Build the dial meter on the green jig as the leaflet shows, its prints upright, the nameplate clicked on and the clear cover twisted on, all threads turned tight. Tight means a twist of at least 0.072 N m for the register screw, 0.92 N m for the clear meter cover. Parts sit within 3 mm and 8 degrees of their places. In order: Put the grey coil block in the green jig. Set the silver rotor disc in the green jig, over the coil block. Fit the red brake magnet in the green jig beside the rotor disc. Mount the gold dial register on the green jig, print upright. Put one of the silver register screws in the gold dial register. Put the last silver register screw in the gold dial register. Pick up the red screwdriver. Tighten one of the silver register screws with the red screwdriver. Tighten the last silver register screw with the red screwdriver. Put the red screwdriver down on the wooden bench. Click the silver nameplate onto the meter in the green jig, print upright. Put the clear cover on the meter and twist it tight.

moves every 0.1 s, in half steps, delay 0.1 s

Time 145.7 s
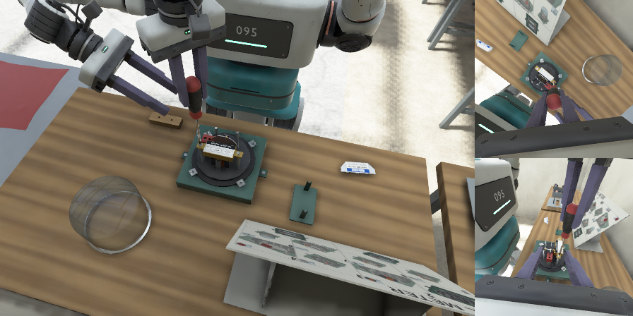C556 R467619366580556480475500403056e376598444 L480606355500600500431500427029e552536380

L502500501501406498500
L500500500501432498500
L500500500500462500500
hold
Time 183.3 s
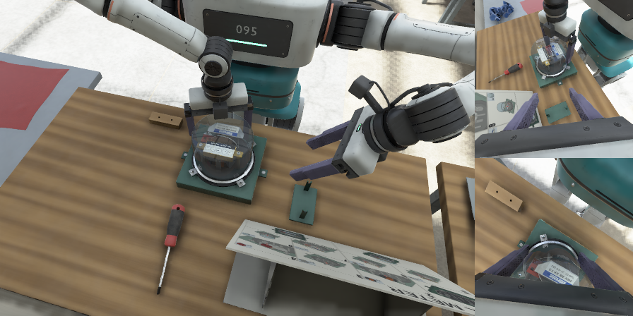C556 R493662372500600500600500504127e429557383 L539627334452584526549501587080e628583365

R519500469500556500500 L512486489
R513500464500550500500 L506494492
R508500461500544500500
R502500458500540500500
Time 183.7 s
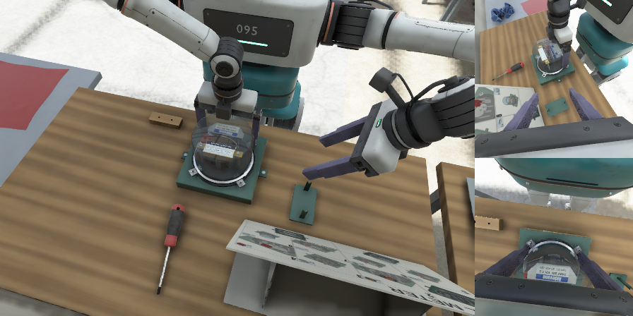C556 R497662372500600500595500468127e435554383 L542624333452584526549500587080e628583365

R496500456500536500500
R494500457500532500500
R489500456500528500500
R488500457500524500500
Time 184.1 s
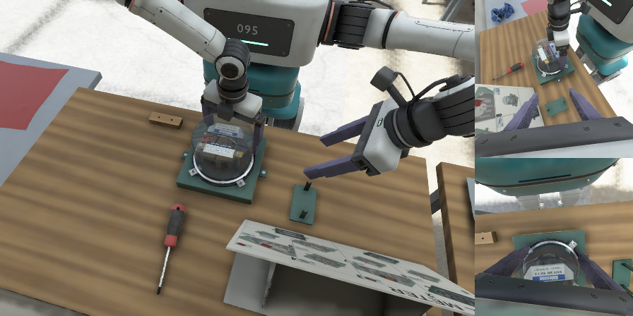C556 R500662371500600500587500450127e438553383 L542624334452584526549501587080e628583365

R485500458500522500500
hold
hold
hold
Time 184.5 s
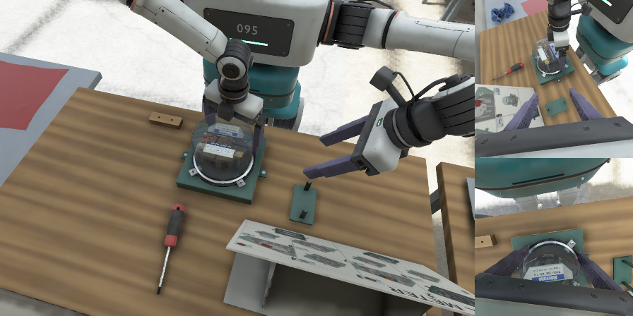C556 R500662371500600500586500449126e438553383 L542624334452584526549501587080e628583365

hold
hold
L496504489
L496504486
L494506485
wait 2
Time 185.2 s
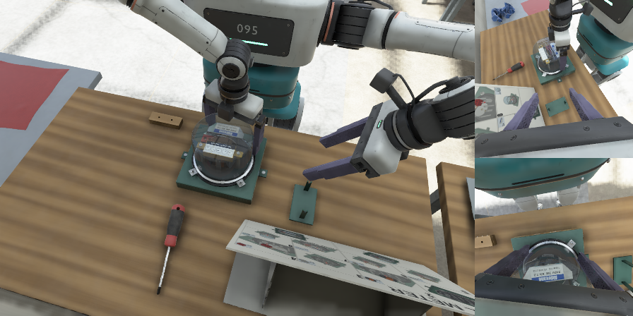C556 R500662371500600500586500449126e438553383 L541624332452584526549501587080e627583364

hold
R486500463500518500510
R491500470
R497500478
R503500487500518500500
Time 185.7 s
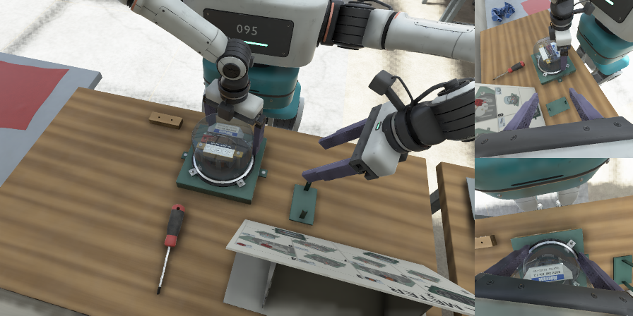C556 R500662370500600500584500446128e439552383 L541625332453584526549500587080e627583364

R510500503
R516498512
R513484516
R507466511
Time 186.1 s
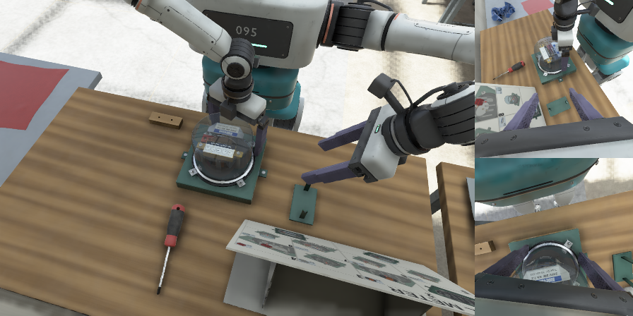C556 R503660372500600500582500442128e441551384 L541625331453584526549500587080e627583364

R503436505
R505412507
R505398507e476470543
R505396507
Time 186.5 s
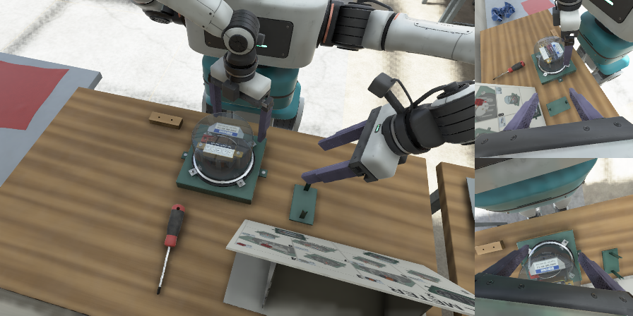C556 R504643374500600499581500442128e437546391 L541625331453584526549500587080e627583364

R503406505
R500424503
R500448500
R500468500
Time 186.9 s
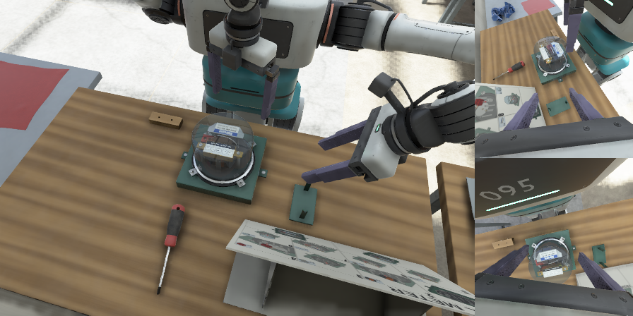C556 R504626374500600500581500442128e434542397 L541625332453584526549500587080e627583364

R502486501
hold
hold
hold
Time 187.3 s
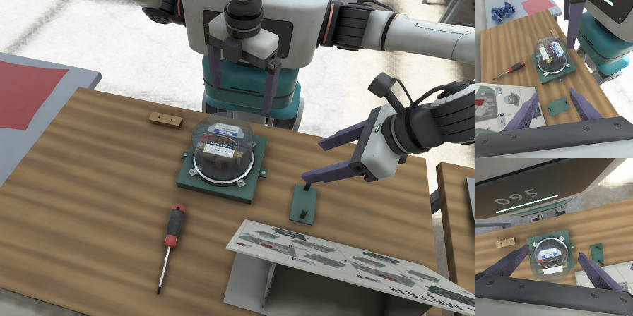C556 R504624374500600500581500442128e434542397 L541625331453584526549500587080e627583364

hold
hold
hold
hold
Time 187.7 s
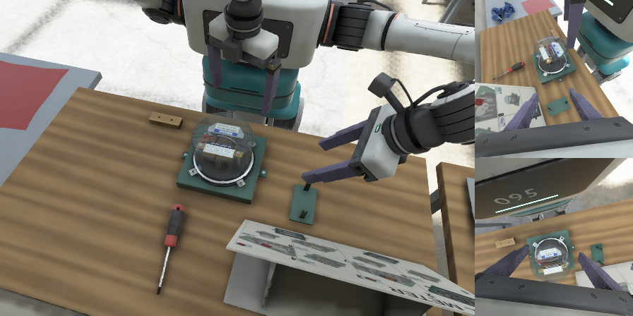C556 R504624374500600500581500442128e434542397 L541625331453584526549500587080e627583364

hold
hold
hold
hold
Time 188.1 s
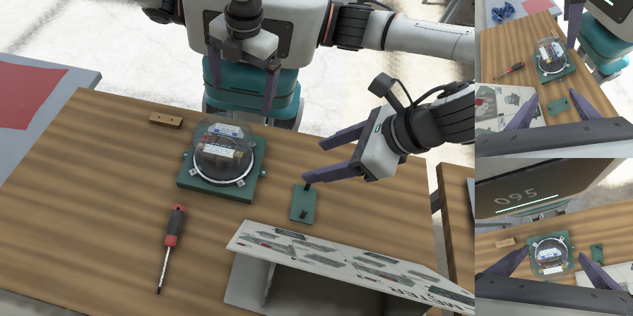C556 R504624374500600500581500442128e434542397 L541625331453584526549500587080e627583364

done
